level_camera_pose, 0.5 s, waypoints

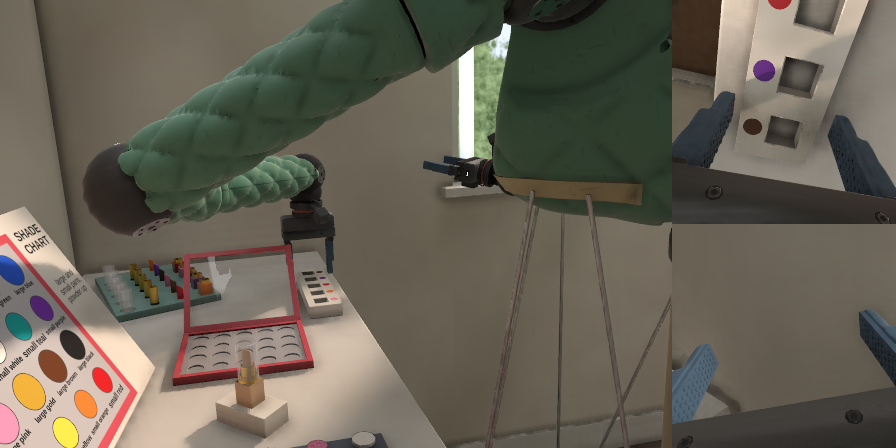R 263 151 1445, -79 -17 58, 59 -1 80, 110. L -74 338 1149, 0 100 0, -98 0 -19, 73. Base. Camera 1155, -1 20 98, 100 5 0
R566538611421483558559499580110 L482585537500600500402500481073 B500500500

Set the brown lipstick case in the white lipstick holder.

L465567540500600500405500470033
